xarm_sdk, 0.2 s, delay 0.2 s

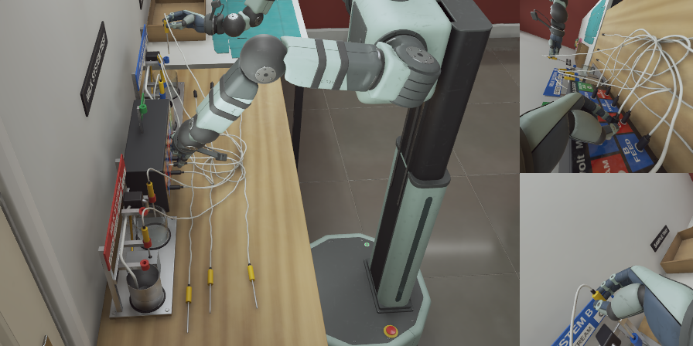R 607 -423 246, 89 46 -2, 46 -89 -1, 7, tips 11 29 104, 19 49 105, 5 49 105, -9 36 47. L 566 53 99, 33 1 -94, -5 100 -1, 0, tips 14 -33 103, 13 -52 106, 6 -36 55, -8 -32 49. Base. Camera 437 1112 1039, -6 -73 -68, -100 7 1
right.set_servo_cartesian([607.0, -422.7, 245.8, -149.9, -88.9, -2.8])
right.set_gripper_position(78)
right.move_thumb(11.5, 28.9, 104.0)
right.move_index(19.3, 48.8, 105.4)
right.move_middle(4.9, 49.0, 104.9)
right.move_ring(-8.5, 35.9, 46.8)
left.set_servo_cartesian([565.7, 53.0, 99.4, -179.3, 19.4, -177.0])
left.set_gripper_position(0)
left.move_thumb(14.4, -33.5, 103.4)
left.move_index(12.9, -51.5, 105.8)
left.move_middle(5.7, -36.5, 55.0)
left.move_ring(-8.1, -31.7, 49.1)
base.move(0.0, 0.0, 0.0)

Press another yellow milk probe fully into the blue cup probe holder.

right.set_servo_cartesian([616.3, -423.9, 230.0, -146.6, -88.5, -6.1])
right.set_gripper_position(0)
right.move_thumb(13.2, 46.7, 97.1)
right.move_index(18.5, 39.7, 102.2)
right.move_middle(4.5, 40.2, 100.7)
right.move_ring(-8.5, 35.9, 46.7)
left.set_servo_cartesian([547.5, 53.2, 98.9, -179.3, 19.3, -177.0])
left.move_thumb(15.0, -46.3, 98.8)
left.move_index(14.9, -38.9, 101.5)
left.move_middle(5.6, -36.4, 55.3)
left.move_ring(-8.1, -31.6, 49.1)
base.move(0.0, -0.1, 0.0)
